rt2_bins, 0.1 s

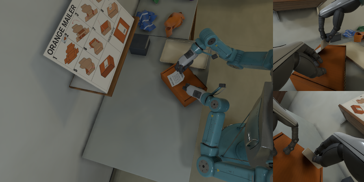R 530 -215 926, 20 19 -96, 71 65 28, 0, tips 16 40 124, 21 52 125, 3 50 125. L 461 -158 871, 19 -59 -79, -97 -1 -22, 16, tips 16 -32 125, 21 -63 125, 4 -62 125. Base. Camera 437 335 1906, 28 -35 -89, -94 -28 -18

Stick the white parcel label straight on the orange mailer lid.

0 128 128 128 128 128 128 255 128 128 128 128 128 128 128 128 128 128 128 128 128 128 128 188 128 128 128 128 128 128 128 128 128 128 128 128
